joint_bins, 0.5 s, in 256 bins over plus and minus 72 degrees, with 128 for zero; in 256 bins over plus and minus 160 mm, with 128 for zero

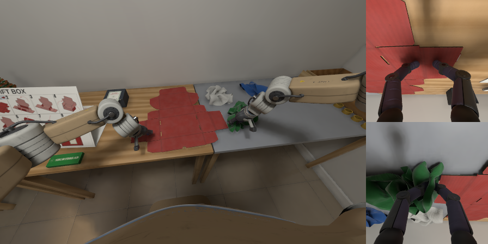R joints 95 45 -123 91 -44 -11 42, 488 -354 834, 34 3 -94, -5 100 1, 0, tips 0 -2 146, 0 13 149. L joints 66 20 -79 85 -74 -46 56, 484 158 817, 43 1 -90, -5 100 -1, 27, tips 0 20 144, 0 -24 145. Torso joints 509. Base. Head -7 51. Camera 95 -11 1373, 63 -8 -78, -12 -99 0

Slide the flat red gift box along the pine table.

128 128 128 128 128 128 128 0 128 128 128 128 128 128 128 128 128 128 128 128 128 70 128 128 128 128 128 128 128 128 128 128 128 128
